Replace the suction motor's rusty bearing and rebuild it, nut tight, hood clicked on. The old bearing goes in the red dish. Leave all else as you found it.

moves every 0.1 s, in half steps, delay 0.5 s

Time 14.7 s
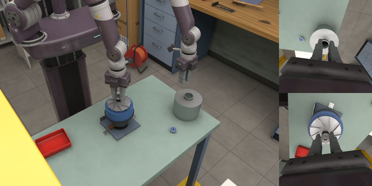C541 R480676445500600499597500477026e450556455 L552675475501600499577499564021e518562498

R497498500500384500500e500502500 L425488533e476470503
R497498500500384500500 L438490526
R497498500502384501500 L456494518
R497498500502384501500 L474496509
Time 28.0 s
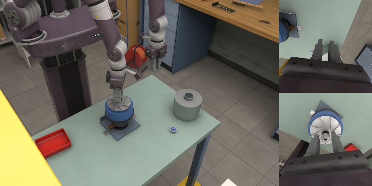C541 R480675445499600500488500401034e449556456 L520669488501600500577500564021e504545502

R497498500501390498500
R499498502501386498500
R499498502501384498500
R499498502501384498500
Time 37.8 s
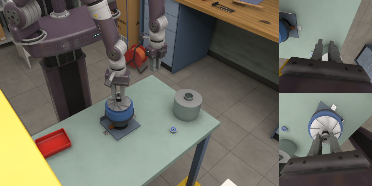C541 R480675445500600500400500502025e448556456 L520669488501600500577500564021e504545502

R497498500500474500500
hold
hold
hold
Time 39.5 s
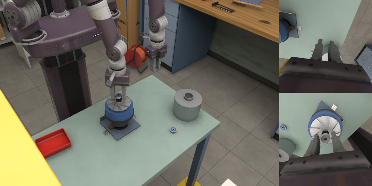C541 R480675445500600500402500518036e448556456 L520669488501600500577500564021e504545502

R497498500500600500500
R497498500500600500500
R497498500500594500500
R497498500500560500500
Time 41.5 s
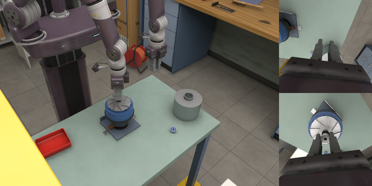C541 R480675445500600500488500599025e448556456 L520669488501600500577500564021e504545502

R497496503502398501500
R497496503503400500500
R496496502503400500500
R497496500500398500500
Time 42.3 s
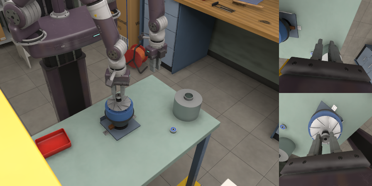C541 R480675445500600500400500499025e448556456 L520669488501600500577500564021e504545502

R497498500500476500500
hold
hold
R493480496500504500500 L485498487500500500503
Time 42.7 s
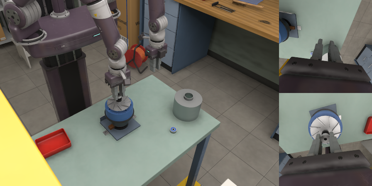C541 R480674445500600500427500432025e448556456 L520669489501600500577500564021e504545502

R485464487500508500500 L471498473500500500505
R462470465500516500500 L458498459
R441488442500526500500 L449498452500500500503
R426496426500536500500 L446498446
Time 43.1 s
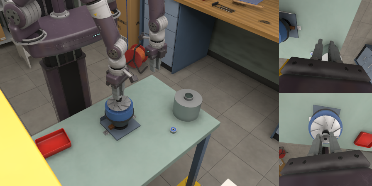C541 R480674445499600500448500415025e448556456 L521669488501600500577500564021e504545502

R421498420499540502500 L446498446500500500503
R418498417499540502500 L446498446
R418498417499540502500 L446498446499500502503
R418500417499540502500 L447498445
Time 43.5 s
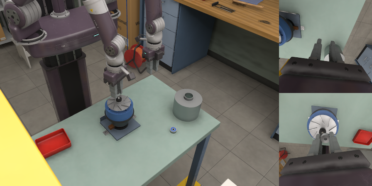C541 R477669442500600500443500418025e444551454 L516669483501600500577500564026e500546498

R420504421499540502500 L447498445499500502503
R431518430499540502500 L446498446
R443534441499540502500 L446498446499500502503
R457552455499540502500 L449498446
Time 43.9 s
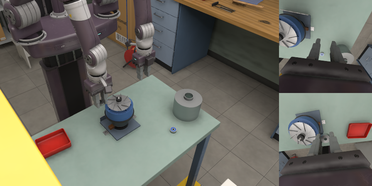C541 R461669425500600501423501436025e435549443 L505669472501600501577499563032e492546491

R468570470499542502500 L450498447
R482590484497542500500 L452498451
R492604494497540500500 L457500458500500500503
R500612500497540500500 L471506470
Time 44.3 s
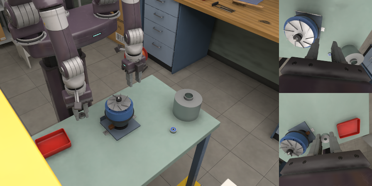C541 R445671409500600501408501461025e426550432 L494669460501600500577499563038e484547484

R500614503497540500500 L482516482
R502608504497538500500 L491528492
R500598503498534499500 L496534499
R500572503498522499500 L500532503
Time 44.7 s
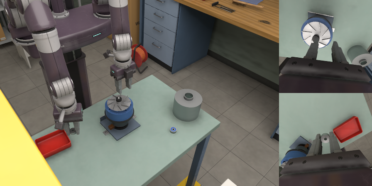C541 R438685401500600502401500489025e424563422 L483669449500600500577499564041e476549479

R500544503498510499500 L500524503
R500518503 L500512503
hold
hold
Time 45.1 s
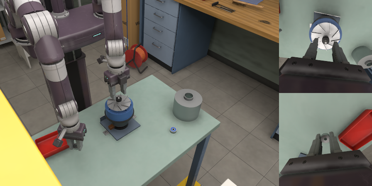C541 R438708401499600501402499517025e428584417 L479673444501600501577499564044e473553475

hold
hold
L500498503
L502498504
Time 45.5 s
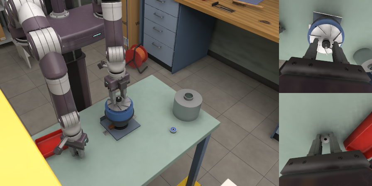C541 R438719401500600501404500527025e428594416 L479678444500600501577499564044e473558473

L502498504
hold
L500498503
hold
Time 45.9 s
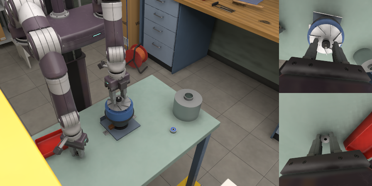C541 R438719401500600501404500527025e428594416 L479678444500600500577500564044e473558473

hold
R499498502
hold
hold
R500498503
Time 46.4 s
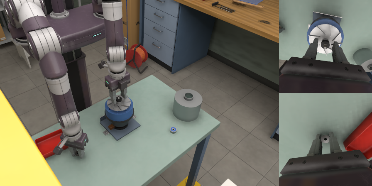C541 R438719401500600501404500527025e428594416 L479678444500600500577500564044e473558473

R500498503500500500517 L500498503500500500460
L500500503500500500460
L500500503499500502465
hold
L500498503
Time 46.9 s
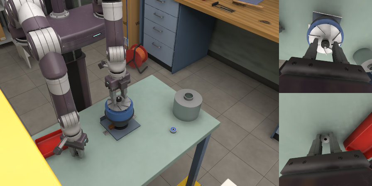C541 R438719401500600501404500527025e428594416 L479678444500600500577499564044e473558473

R500482503499506502500 L500484503
R502456504499512502500 L500464503
R502432504500520500500 L500454503
R499420504500528500500 L500456503
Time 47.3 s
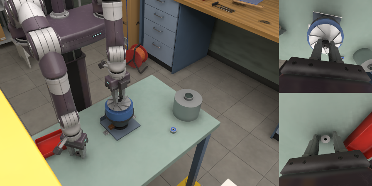C541 R438719401500600501404500527042e428594416 L479678444500600500577500564024e474557473

R499416504500536500500 L500470503
R498416506500538500500 L499486502
R497420510502538501500
R494424516502536501500
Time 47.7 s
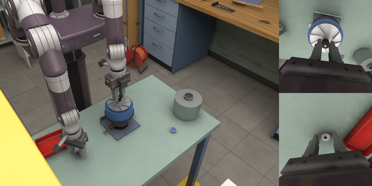C541 R438715401500600500405500531042e428590416 L479675444500600500577500564024e473555475

R492426525502536501500
R488426532502538501500 L500498503
R485428540500538500500 L500498503498500499500
R482432545500536500500
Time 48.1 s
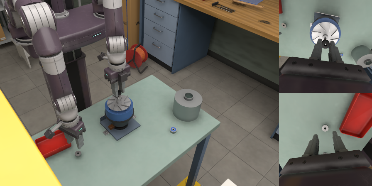C541 R438698401501600500415501552042e426574419 L479668444500600500577500564024e473550477

R482444545502532501500
R486458541502526501500
R491476526502516501500
R495490512
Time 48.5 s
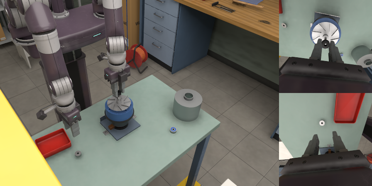C541 R436682406500600500432500573042e423559425 L479669444500600500577500564024e473550477

hold
R500498503
L500498503
R511498509500508500500 L514498514
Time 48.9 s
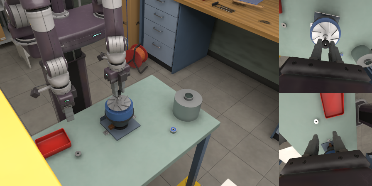C541 R433671414501600500451500587042e420547433 L479668444500600500577500564024e473550477

R526498519500520500500 L533498529
R542498528500528500500 L554498541
R551498533500534500500 L569498551
R554498535500538500500 L575498556
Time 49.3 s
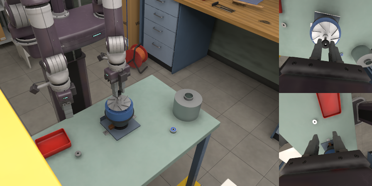C541 R432670415500600500453500588042e419546434 L479669444500600500577500564024e473550477

R554498535500538500500 L577498558
R554498535500538500500 L574500558
R554498535498538499497 L574498558
R552498534498540499500 L574498558
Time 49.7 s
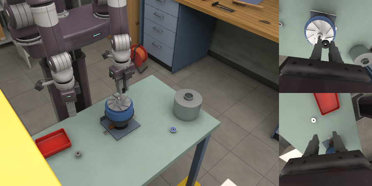C541 R437670418500600501464500593042e422546436 L485668449500600499577500564024e477549480

R551500536501540498500 L575500556
R554500535501538498500 L574508555
R552498534500538500500 L571520553
R552498534500538500500 L560542546
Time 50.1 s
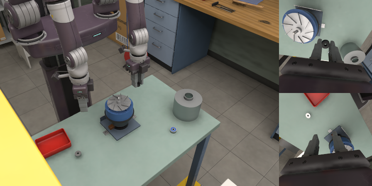C541 R449669425500600500491500600042e430547441 L501668460500600499577501563024e488548486

R552498534501538498500 L548562536
R551500533501538498500 L529578525
R551500533500538497500 L512588513
R543500529500534497500 L502592504
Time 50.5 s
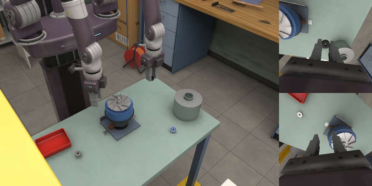C541 R460670433500600500519500598039e436548447 L517669472500600499577501564024e499548493

R532502522500528500500 L497592500
R520506514500522500500 L497592500
R512510508501518498500 L497592500
R503524505501520498500 L497582500
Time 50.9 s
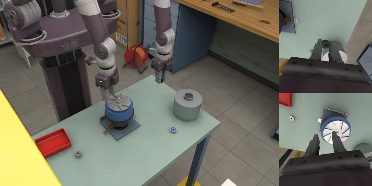C541 R471670440500600500545500589039e442550453 L528681479499600500577501564024e510558495

R500536503500526500500 L496570499
R499540502500522500500 L496552499
R497536500498514499500 L497534500
R497522500500508497500 L497516500
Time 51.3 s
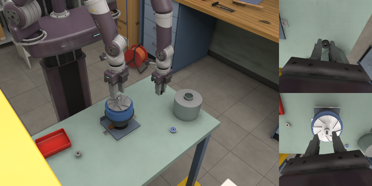C541 R479670445500600499563501577039e446553457 L529701480500600500577500564024e515576491

R496508502
R497500500500500500500
R497498500500500500461 L497502500500500500520
hold
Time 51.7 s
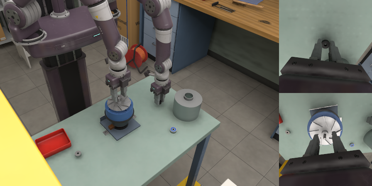C541 R480677445500600500575500566039e449558456 L528716480500600500577500564024e517591490

L497500500
hold
hold
R502476501 L499480502
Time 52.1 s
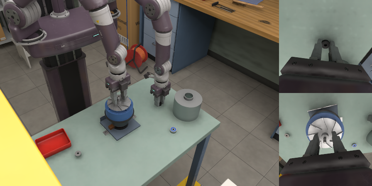C541 R480680445500600500577500564039e450561456 L529718480501600500577500564024e517593489

R502448501 L499454502
R502432501 L497426500
R502434501 L497410500
R500454500 L496402502
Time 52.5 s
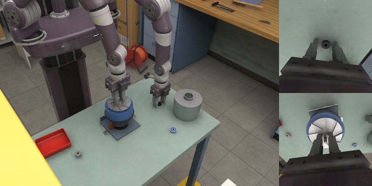C541 R480680445500600500577500564021e450560455 L528718480500600500577500563044e517593489

R497478500 L492402503
L484404507
L478406510
L466408515
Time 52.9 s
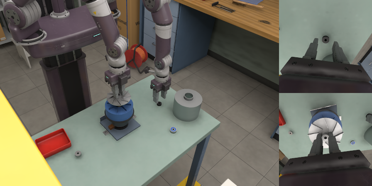C541 R480671445500600500577500564021e447554457 L528708480501600499577500564044e516585490

L458412519
L456430521
L462450517
L474472512
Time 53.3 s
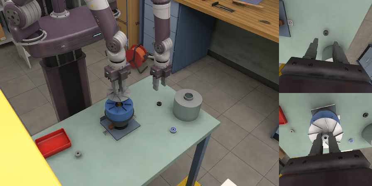C541 R480667445500600500577500564021e445550457 L527688481501600499577500564044e512566493

L488488505
hold
hold
hold
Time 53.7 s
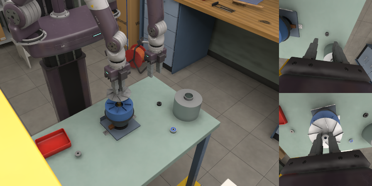C541 R480667445500600500577500564021e445550457 L519671484501600499577500564044e503549499

hold
hold
R497498503 L496498499
hold
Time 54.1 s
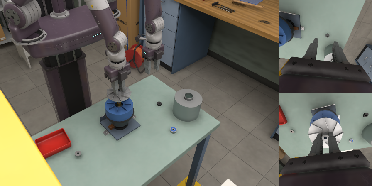C541 R480667445500600500577500564021e445550457 L517669485500600500577500563044e501545500

L496498499
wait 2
R489498467 L484498479500500500497
R481498433 L468498454500500500492
R474498404 L453498431
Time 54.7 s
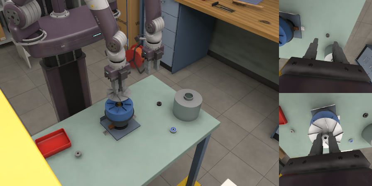C541 R480667446500600500577500564021e445550457 L516669485500600500577500564044e501545500

R469500392 L447498421500500500495
R468498386 L445498416
R470498387 L444498418500500500495
R471504389 L444498418
R470518393 L444498418499500502495
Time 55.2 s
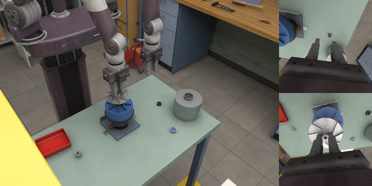C541 R479666439501600500577499564021e443550453 L514669481500600500577500564036e498546497

R474548410 L445498416
R482576429 L447498418499500502496
R488598458 L451500424
R495610485 L459504437
